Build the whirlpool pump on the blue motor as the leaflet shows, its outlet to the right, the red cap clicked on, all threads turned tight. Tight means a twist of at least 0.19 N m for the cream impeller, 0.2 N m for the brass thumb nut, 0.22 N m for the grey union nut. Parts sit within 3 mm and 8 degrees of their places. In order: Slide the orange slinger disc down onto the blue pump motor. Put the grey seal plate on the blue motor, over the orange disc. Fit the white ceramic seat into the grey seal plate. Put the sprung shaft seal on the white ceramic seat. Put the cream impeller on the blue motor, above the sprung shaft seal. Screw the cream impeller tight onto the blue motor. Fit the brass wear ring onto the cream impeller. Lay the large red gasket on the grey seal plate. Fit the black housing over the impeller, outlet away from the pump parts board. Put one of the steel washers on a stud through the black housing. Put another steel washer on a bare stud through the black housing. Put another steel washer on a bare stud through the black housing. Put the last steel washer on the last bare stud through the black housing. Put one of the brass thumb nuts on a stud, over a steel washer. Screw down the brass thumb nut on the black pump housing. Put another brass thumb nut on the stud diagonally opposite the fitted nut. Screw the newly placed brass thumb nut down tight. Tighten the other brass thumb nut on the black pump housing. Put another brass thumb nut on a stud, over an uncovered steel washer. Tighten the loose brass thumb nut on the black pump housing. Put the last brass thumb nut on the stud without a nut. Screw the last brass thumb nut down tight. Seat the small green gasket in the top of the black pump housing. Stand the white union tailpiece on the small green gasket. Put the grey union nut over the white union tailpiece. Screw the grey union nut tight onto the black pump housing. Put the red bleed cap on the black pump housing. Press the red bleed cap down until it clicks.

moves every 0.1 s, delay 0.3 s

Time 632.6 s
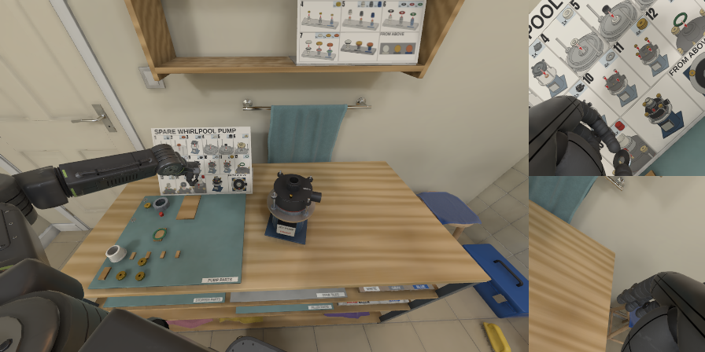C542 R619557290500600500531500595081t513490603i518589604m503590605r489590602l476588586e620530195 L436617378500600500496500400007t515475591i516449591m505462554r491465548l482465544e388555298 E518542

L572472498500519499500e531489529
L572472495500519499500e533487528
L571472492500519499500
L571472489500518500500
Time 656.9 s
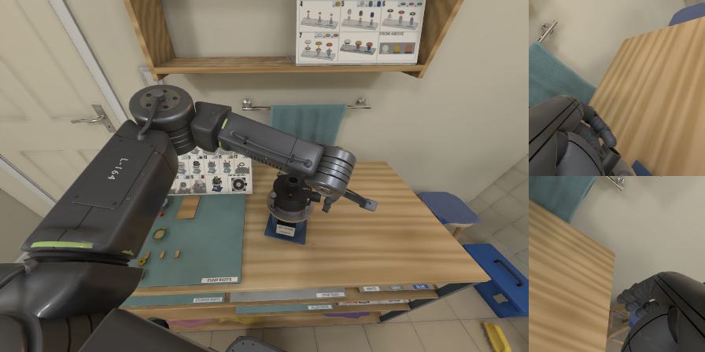C542 R619557290500600500531500595081t513490603i518589604m503590605r489590602l476588586e619530194 L545593328500600499448499415015t514480591i514441592m505464562r492466556l482467550e460532327 E518542

L499562499
L498562499
L497560500500500499500
L495555502
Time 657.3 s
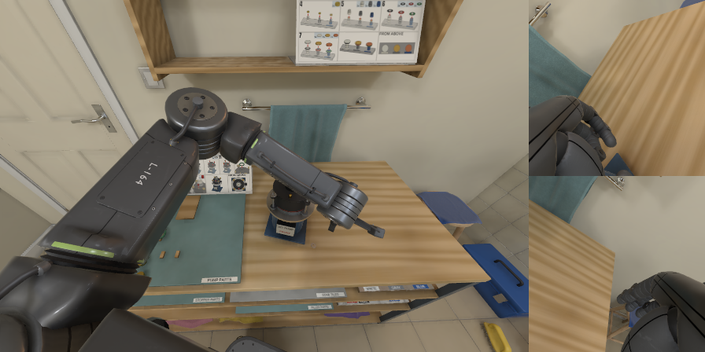C542 R619557290500600500531500595081t513490603i518589604m503590605r489590602l476588586e619530195 L549609325500600500454500411015t514480590i514441591m505464562r492466556l482467550e471536325 E518542

L494549504
L493540504e496538501
L494531504
L495519503
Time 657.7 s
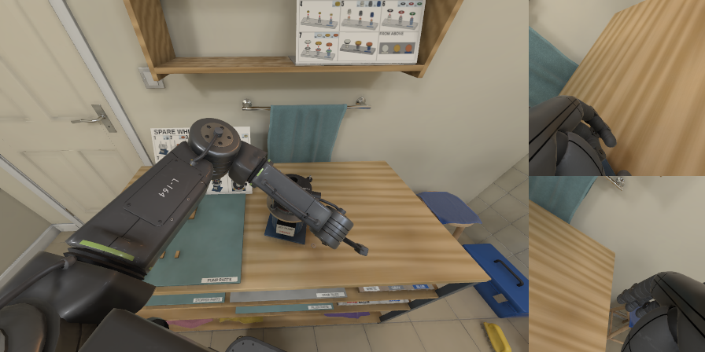C542 R619557290500600500531500595081t513490603i518589604m503590605r489590602l476588586e619530194 L548628325500600500454500411015t514480590i514441591m505464562r492466556l482467550e474549326 E518542

L497510501
hold
hold
hold
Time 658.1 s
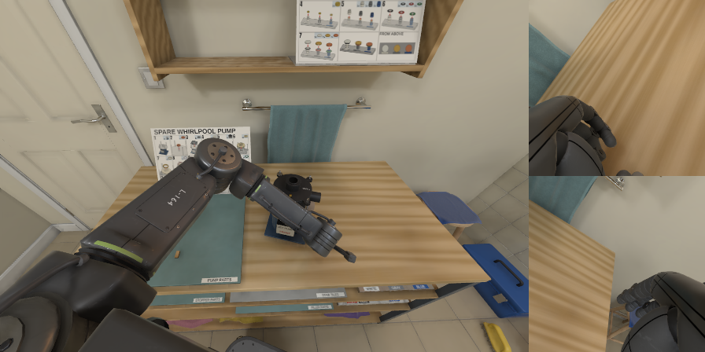C542 R619557290500600500531500595081t513490603i518589604m503590605r489590602l476588586e619530194 L547640327500600500454500411015t514480590i514441591m505464562r492466556l482467550e473559327 E518542

L498501501
L494508504500499500500
L491517507500498500500e493518500
L490525508500497500500e490528499
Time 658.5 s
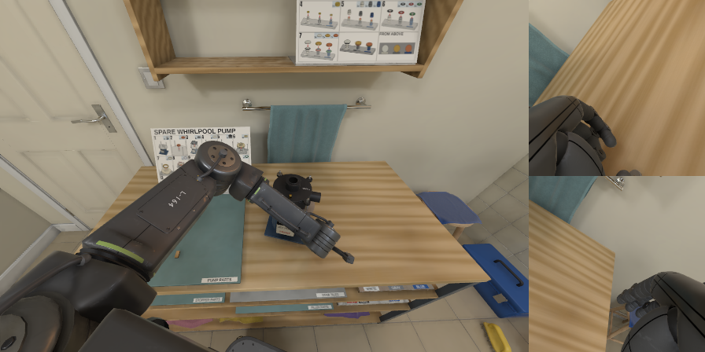C542 R619557290500600500531500595081t513490603i518589604m503590605r489590602l476588586e619530194 L547641327500600500454500411015t514480590i514441591m505464562r492466556l482467550e472560327 E518542

L491529507500497500500
L494527504
L496523502e496523496
L497515500e497516497
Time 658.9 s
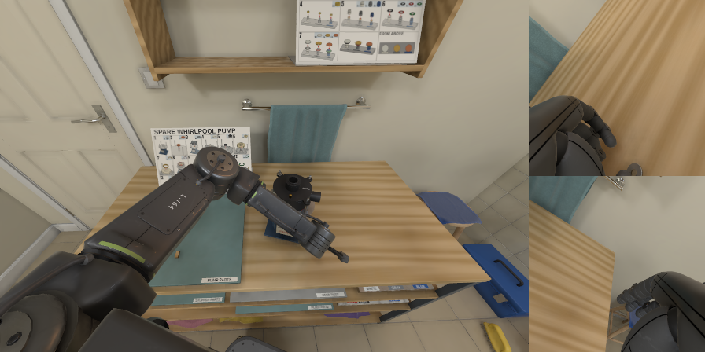C542 R619557290500600500531500595081t513490603i518589604m503590605r489590602l476588586e619530195 L545646329500600500456500410015t514480590i514441591m505464562r492466556l482467550e471564327 E518542

Le498511498
hold
L499500500
hold
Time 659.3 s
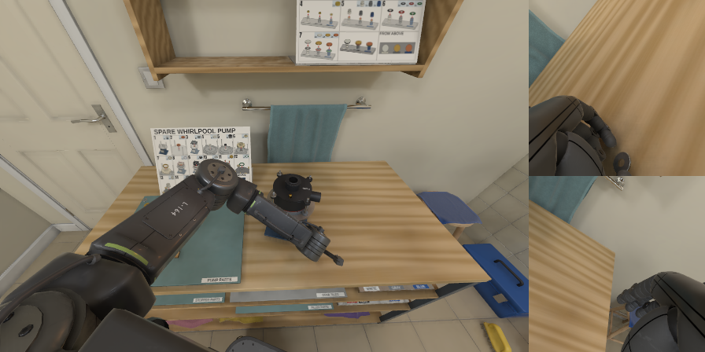C542 R619557290500600500531500595081t513490603i518589604m503590605r489590602l476588586e619530194 L544652330500600500457499410015t514480590i514441591m505464562r492466556l482467550e469571326 E518542

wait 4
L499500499i500499501
hold
hold
L499501499
hold
hold
L499500500
hold
hold
Lt501498500i500502500
Lt501495500i501505500
L499500499
Li500505500
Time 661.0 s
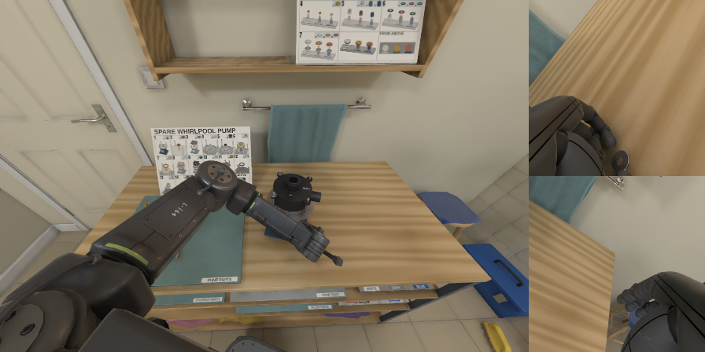C542 R619557290500600500531500595081t513490603i518589604m503590605r489590602l476588586e619530195 L544653330500600500457500410015t514480590i514442591m505464562r492466556l482467550e469572326 E518542

Lt500498500i500504500
Li500504500
Lt500498500i501504500
Lt500501500i500501500
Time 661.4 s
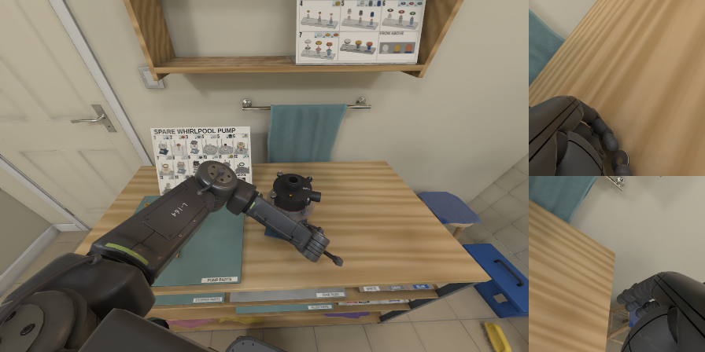C542 R619557290500600500531500595081t513490603i518589604m503590605r489590602l476588586e619530195 L544653330500600500457500410008t515475590i515447591m505464562r492466556l482467550e469572326 E518542

Lt500498499i500502499m500500498r500500498l500500499
Lt500497498i500503498m500500497l500500498
Lt500495498i500504498r500500497l501500498
Li501504499m500500497l501500498
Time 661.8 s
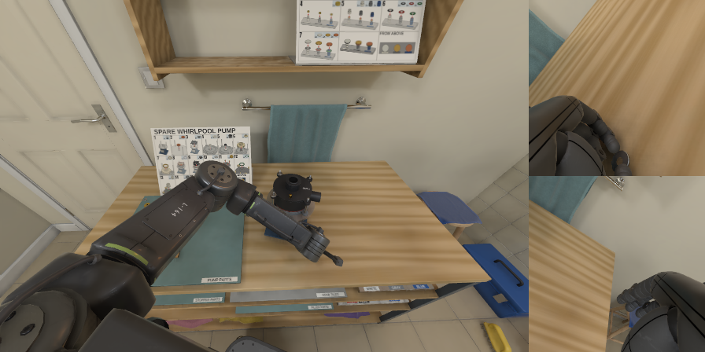C542 R619557290500600500531500595081t513490603i518589604m503590605r489590602l476588586e619530195 L544653330500600500457500410007t515475591i515449591m505464562r492466556l482467550e469572326 E518542

L499500500m500500497r500500498l501500498
Lr500500498l500500498
Lm500500497r500500498l500500498
hold
Lr500500498l500499498
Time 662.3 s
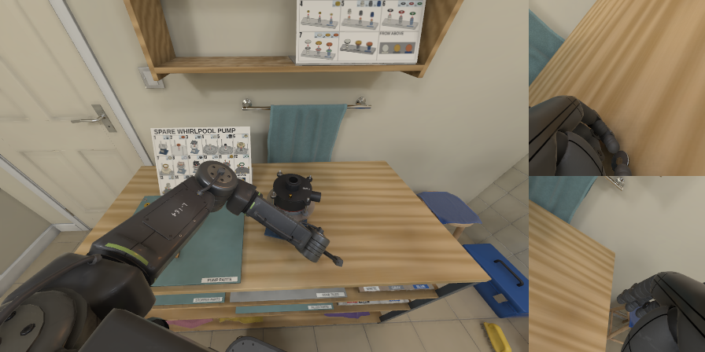C542 R619557290500600500531500595081t513490603i518589604m503590605r489590602l476588586e619530195 L544653330500600500457500410006t515475590i515449591m505464558r492466552l483467548e469572326 E518542

hold
Lm500499499r500499498
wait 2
L499493499
L500485498
L503473495
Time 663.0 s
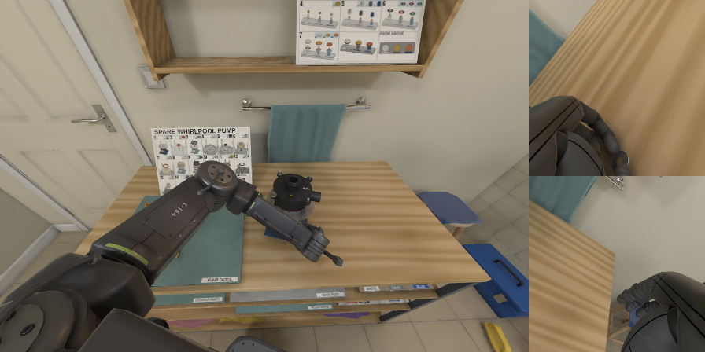C542 R619557290500600500531500595081t513490603i518589604m503590605r489590602l476588586e619530195 L544653330500600500457500410007t515475591i515449591m505463554r492465549l482466544e469572326 E518542

L507462491e505479503
L510452487e508472503
L512443486e508467503
L510437488e507455503
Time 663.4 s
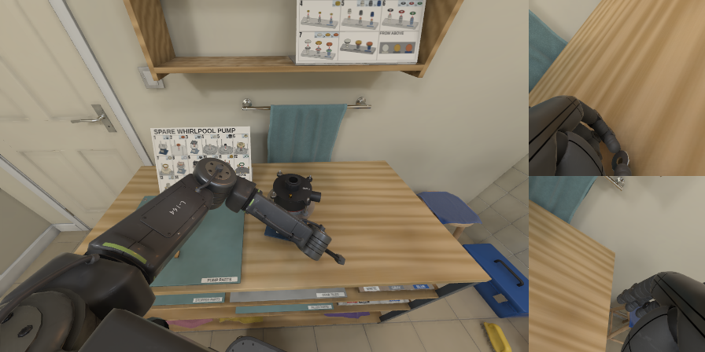C542 R619557290500600500531500595081t513490603i518589604m503590605r489590602l476588586e619530194 L544648329500600500457500410007t515475590i515449592m505463554r492465549l482466544e468571326 E518542

L507433491e506446501
L503431495e505435498
L501430497e502435495
L499430498e498431491
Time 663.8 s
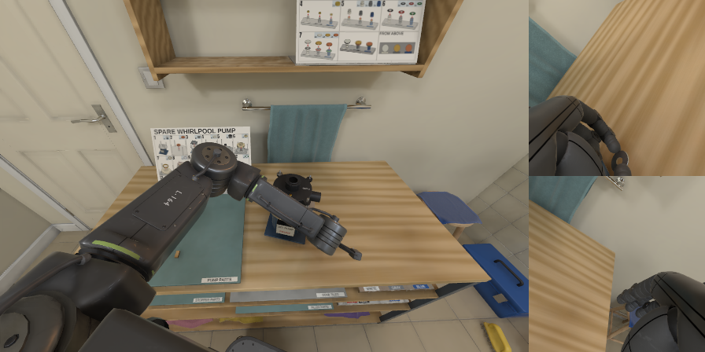C542 R619557290500600500531500595081t513490603i518589604m503590605r489590602l476588586e619530194 L548631326500600500457500410007t514475590i515449592m505463554r492465549l482466544e470561327 E518542

L498430499e494438489
L493432504500502500500t501496499i500504498r499499499l500499499e483447491
L486438509500506500500e471460494
L474453517500511500500
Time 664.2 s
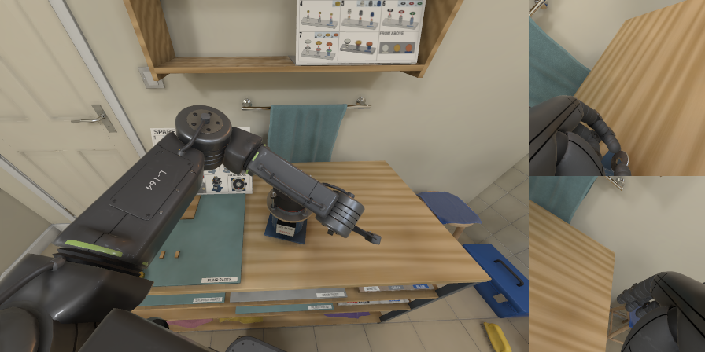C542 R619557290500600500531500595081t513490603i518589604m503590605r489590602l476588586e619530195 L549610325500600500457500410006t514475590i515449592m505463554r492465549l482466544e471542326 E518542

L465471524500515500500t501495498i501505497
L462486526500516500500
L463495525500515500500
L470501520500512500500
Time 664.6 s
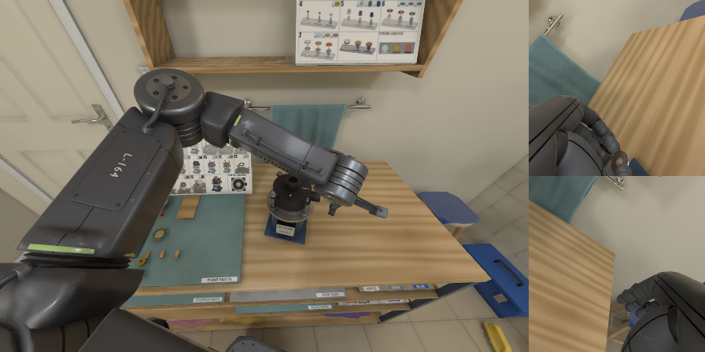C542 R619557290500600500531500595081t513490603i518589604m503590605r489590602l476588586e619530195 L544593328500600500451500413007t515475591i515449592m505463554r491464548l482465543e463527325 E518542

L477504515500509500500
L486505509
L492503504500503500500
hold
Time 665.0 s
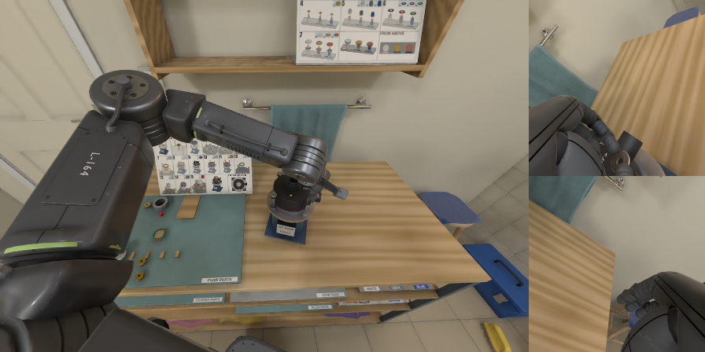C542 R619557290500600500531500595081t513490603i518589604m503590605r489590602l476588586e619530194 L534591335500600500438500421007t516475591i515449591m505463554r491464548l482465543e447528325 E518542

hold
hold
hold
L499502500
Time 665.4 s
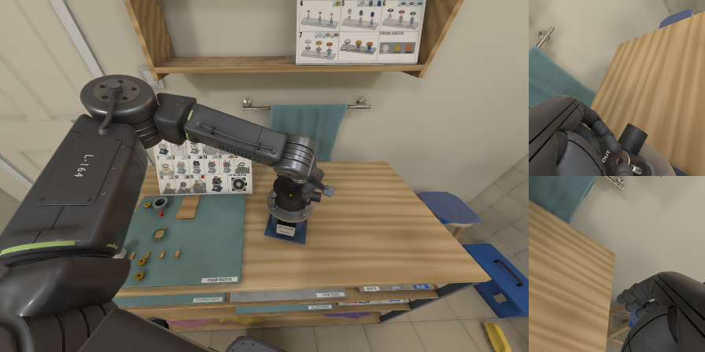C542 R619557290500600500531500595081t513490603i518589604m503590605r489590602l476588586e619530195 L532592337500600500435500424007t516475591i515449591m505463554r491464548l482465543e443529326 E518542

L499504500
L499506500
L498506500
L498506500
L498506500
L498506500
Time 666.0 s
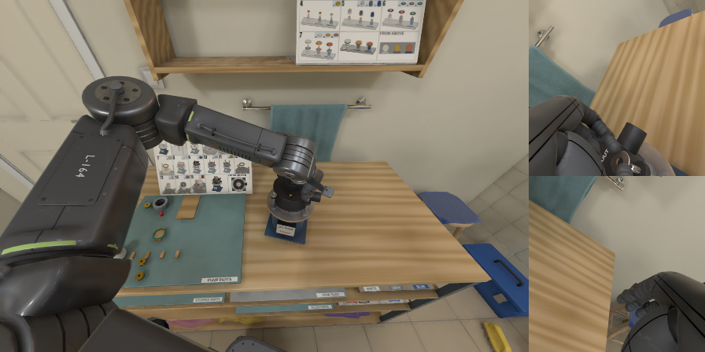C542 R619557290500600500531500595081t513490603i518589604m503590605r489590602l476588586e619530195 L532593337500600500435500424007t516475591i515449591m505463554r491464548l482465543e443530326 E518542

L499506499
L499505499
L499504499
hold
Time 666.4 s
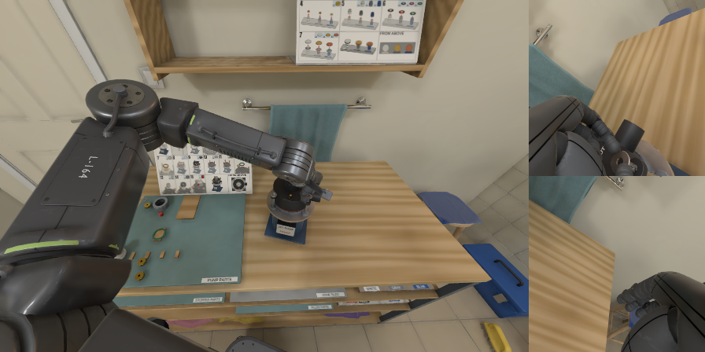C542 R619557290500600500531500595081t513490603i518589604m503590605r489590602l476588586e619530195 L532595338500600500435500424007t516475591i515449591m505463554r491464548l482465543e443531326 E518542

L498502499
L498502499
L499502499
L499502500
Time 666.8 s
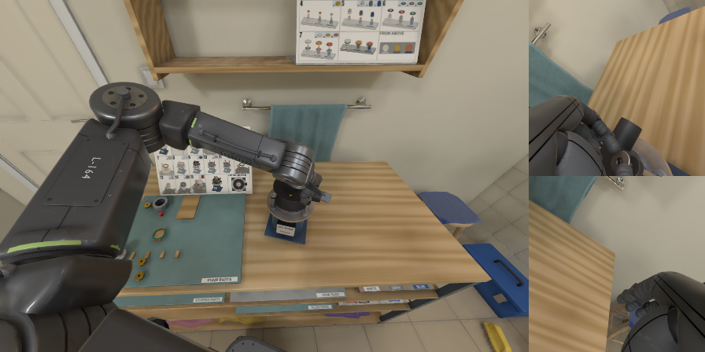C542 R619557290500600500531500595081t513490603i518589604m503590605r489590602l476588586e619530195 L532597338500600500435500424007t516475591i515449591m505463554r491464548l482465543e443532327 E518542

L499502500
L499503500
L499503499
L498504499
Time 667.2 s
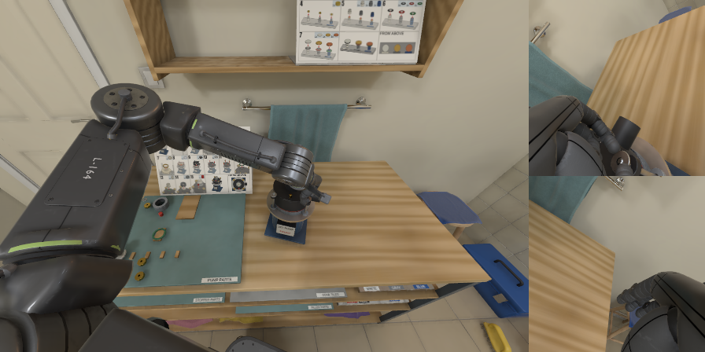C542 R619557290500600500531500595081t513490603i518589604m503590605r489590602l476588586e619530195 L532597337500600500435500424007t516475591i515449591m505463554r491464548l482465543e443533327 E518542

L498504499
L498504499
L499503499
L499502499
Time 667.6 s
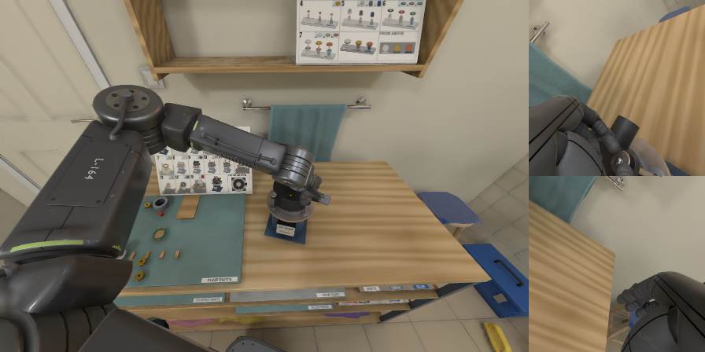C542 R619557290500600500531500595081t513490603i518589604m503590605r489590602l476588586e619530195 L532598338500600500435500424007t516475591i515449591m505463554r491464548l482465543e443533327 E518542

L499502500
hold
hold
Lt499495498i501505498
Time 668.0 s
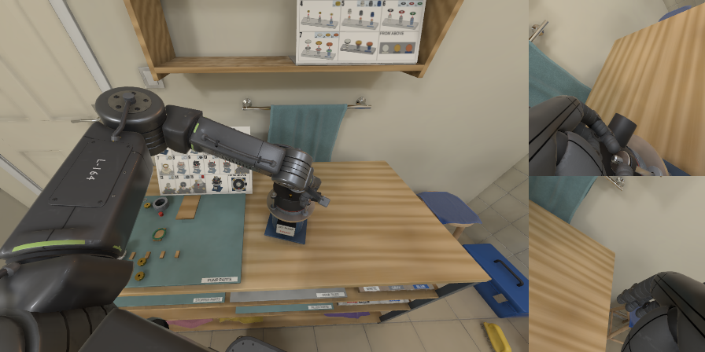C542 R619557290500600500531500595081t513490603i518589604m503590605r489590602l476588586e619530195 L532600337500600500435500424007t516475591i515449591m505463554r491464548l482465543e443534327 E518542

hold
hold
Lt500497499i501503499
Lt501500500i500500499
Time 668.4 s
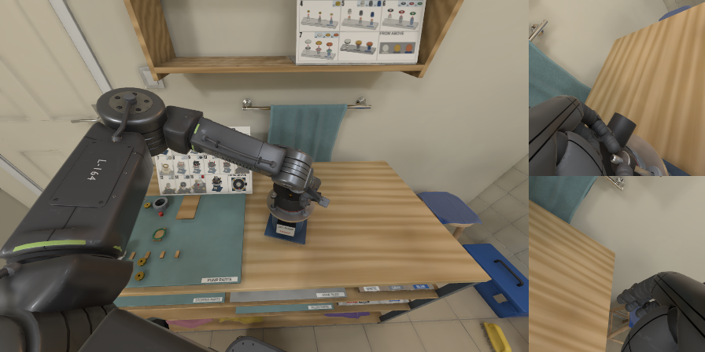C542 R619557290500600500531500595081t513490603i518589604m503590605r489590602l476588586e619530195 L532600338500600500435500424007t516475591i515449591m505463554r491464548l482465543e443534327 E518542

Lt501501500i500499500
Lt500502500i499498500
Lt499503500i499497500
Lt499505500i499493500m500501504r500500502l500500502
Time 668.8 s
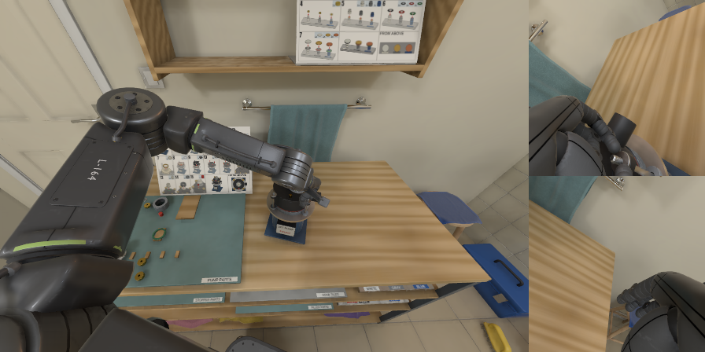C542 R619557290500600500531500595081t513490603i518589604m503590605r489590602l476588586e619530195 L532600338500600500435500424007t515475591i516449592m505463554r491464548l482465543e443534327 E518542

Lt499503500m500501506r500501503l500500503
Lm500501506l500502504
Lm500500504r500502503l500501502
Lr500501503l500500501
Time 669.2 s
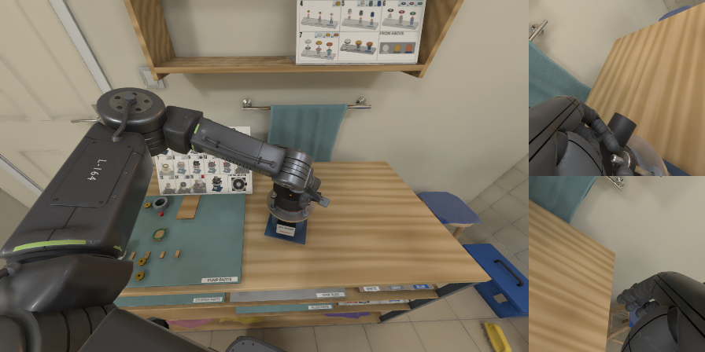C542 R619557290500600500531500595081t513490603i518589604m503590605r489590602l476588586e619530195 L532600338500600500435500424011t515478591i515446591m505463555r491464548l482465544e443534327 E518542

Lm500500502r500501503l500500501
hold
Lr500500502l500500502
hold
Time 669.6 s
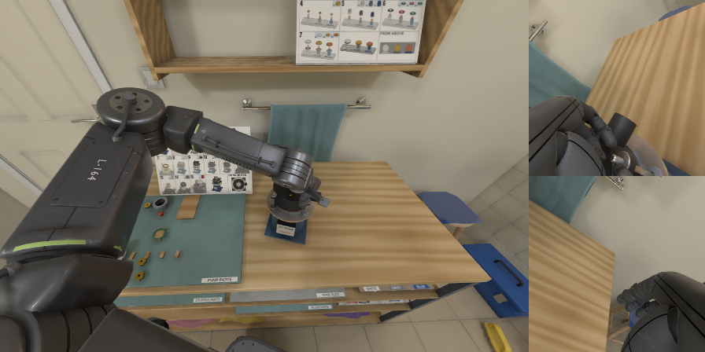C542 R619557290500600500531500595081t513490603i518589604m503590605r489590602l476588586e619530195 L532600338500600500435500424015t514480591i514442591m505464561r491466552l481466547e444534327 E518542

L498495499l501500501
L498487499r500500501
L499478499
L499471499l500501501
L499473499
L499481499
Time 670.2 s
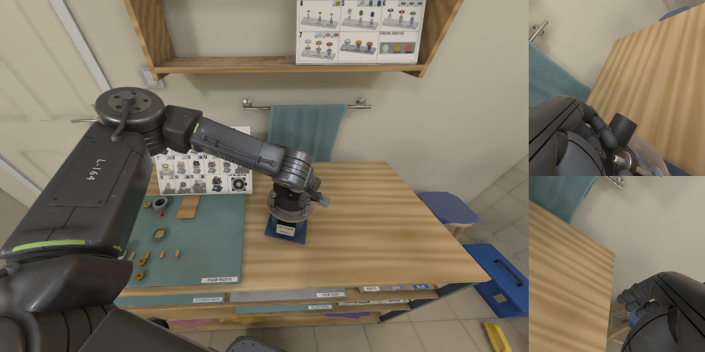C542 R619557290500600500531500595081t513490603i518589604m503590605r489590602l476588586e619530194 L532599338500600500435500424015t514480591i514442591m505464562r491466555l482466549e443534327 E518542

hold
hold
hold
hold
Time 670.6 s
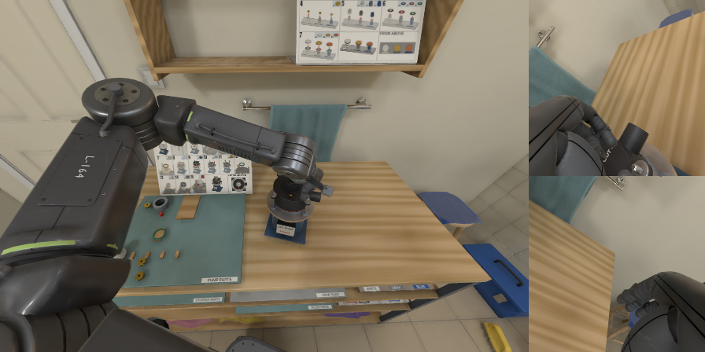C542 R619557290500600500531500595081t513490603i518589604m503590605r489590602l476588586e619530195 L532591338500600500435500424015t514480591i514442591m505464562r491467556l482467550e442530326 E518542

L493488505500499500500
L485478512500497500500
L471478525500494500500
L457486537500491500500e464498492
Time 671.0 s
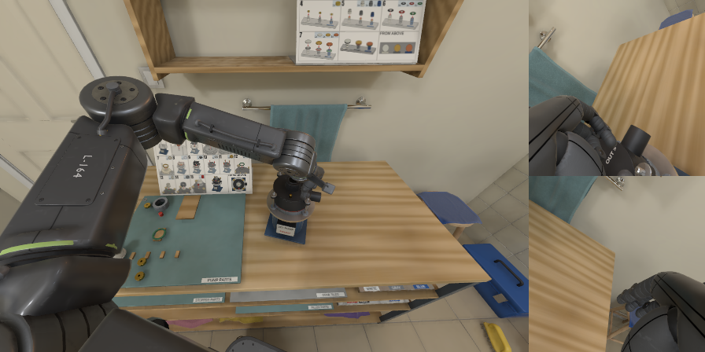C542 R619557290500600500531500595081t513490603i518589604m503590605r489590602l476588586e619530195 L532590338500600500435500424015t514480591i514442591m505464562r491467556l482467550e442530326 E518542

L446495544500489500500e458504491
L439501547500487500500e455507489
L435504546500487500500e455512488
L434505543500487500500e456513486
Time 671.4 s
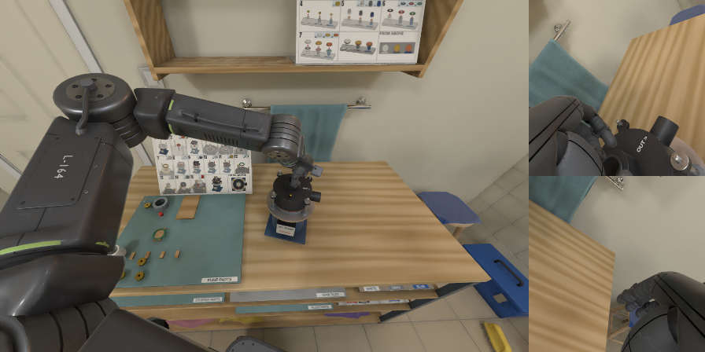C542 R619557290500600500531500595081t513490603i518589604m503590605r489590602l476588586e619530195 L523585345500600500440500420015t514480591i514442591m505464562r491467556l482467550e435529324 E518542

L432506541500487501500e456514484
L431508538500487501500e460514483
L429509536500487501500e462514482
L428510534500487500500e463515480
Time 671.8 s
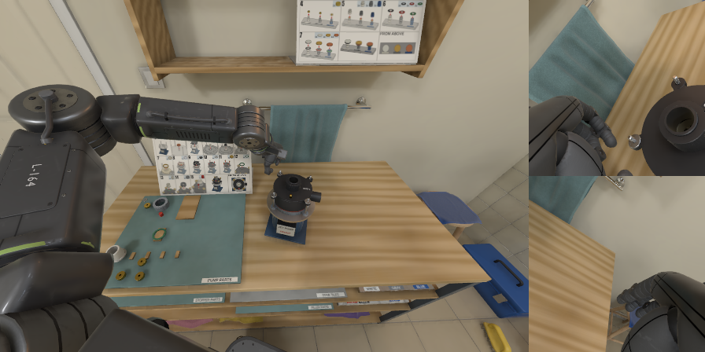C542 R619557290500600500531500595081t513490603i518589604m503590605r489590602l476588586e619530194 L504586360501600500452500412015t514480591i514442591m505464562r491467556l482467550e421531321 E518542

L427511531500488500500e465515479
L427512528501488500500
L426513525501488501500
L426514523500488501500
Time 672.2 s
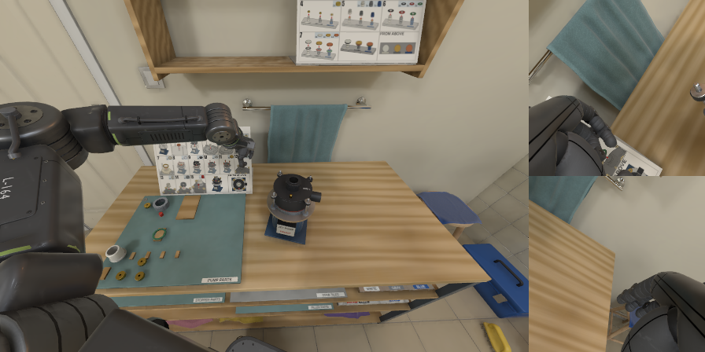C542 R619557290500600500531500595081t513490603i518589604m503590605r489590602l476588586e620530194 L483589371500600499464500407015t514480591i514442591m505464562r491467556l482467550e409536315 E518542

L425514521500488501500
L424515519500488501500e477514479
L424516516500488501500e479513479
L424516514501489500500e480511478
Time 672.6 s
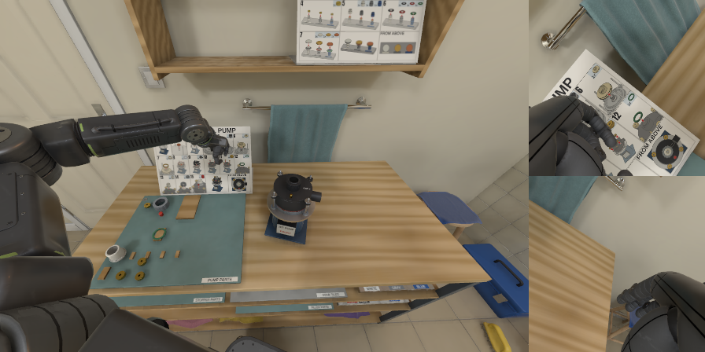C542 R619556290500600500531500595081t513490603i518589604m503590605r489590602l476588586e620530195 L461593379500600500476500403015t514480591i514442591m505464562r491467556l482467550e399541308 E518542

L423517511500489500500
L423517509501489500500
L423518506500489501500
L423519503500489501500
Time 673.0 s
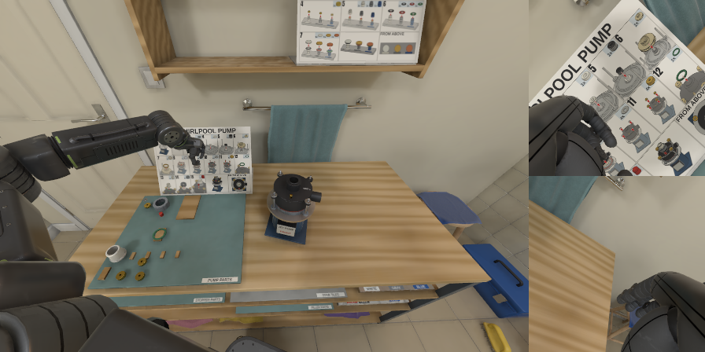C542 R619557290500600500531500595081t513490603i518589604m503590605r489590602l476588586e620530195 L438598385500600500488500401015t514480591i514442591m505464562r491467556l482467550e392546301 E518542

L424519500500490501500
L424519498500490501500
L423520495501490501500
L424520493501490501500
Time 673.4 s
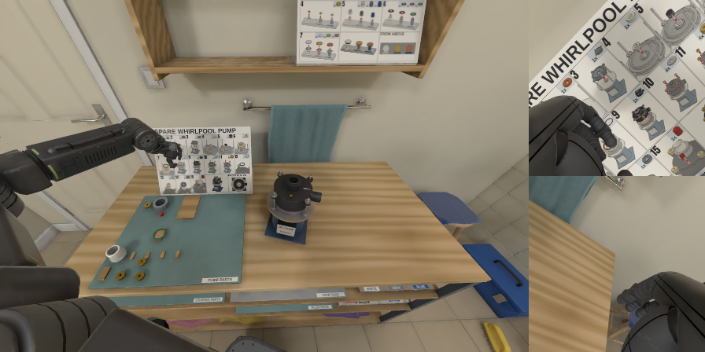C542 R619557290500600500531500595081t513490603i518589604m503590605r489590602l476588586e620530195 L414604387500600499499499400015t514480591i514442591m505464562r491467556l482467550e387550295 E518542

L424521490501490501500
L426522487500490500500
L434531487500491500500
L445542487500493500500
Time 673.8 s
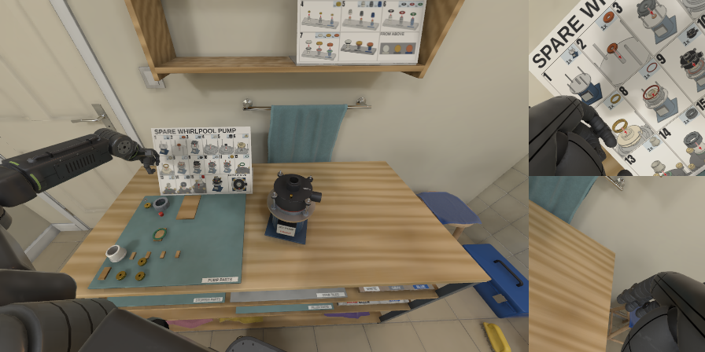C542 R619557290500600500531500595081t513490603i518589604m503590605r489590602l476588586e620530195 L391610386500600500509500400015t514480591i514442591m505464562r491467556l482467550e384553291 E518542

L462552491500495501500
L477555494
L490550497
L496542498
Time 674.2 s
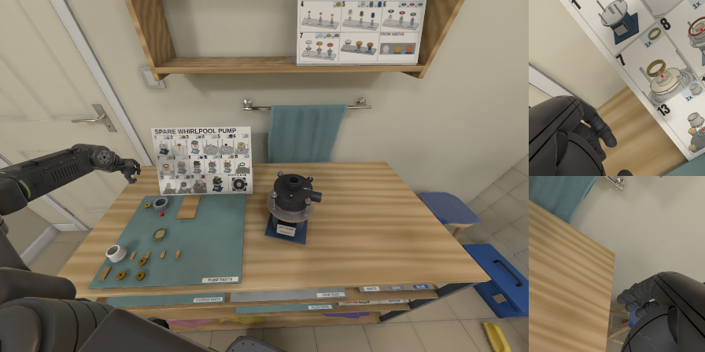C542 R619557290500600500531500595081t513490603i518589604m503590605r489590602l476588586e620530195 L371621383501600499518499402015t514480591i514442591m505464562r491467556l482467550e383555289 E518542

L499528499
hold
hold
hold
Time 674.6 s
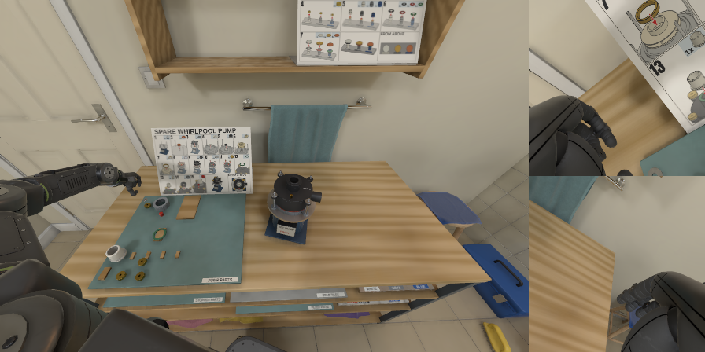C542 R619557290500600500531500595081t513490603i518589604m503590605r489590602l476588586e620530195 L367636382500600499520499402015t514480591i514442591m505464562r491467556l482467550e386558294 E518542

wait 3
L501499499
L502499498
L502498498
hold
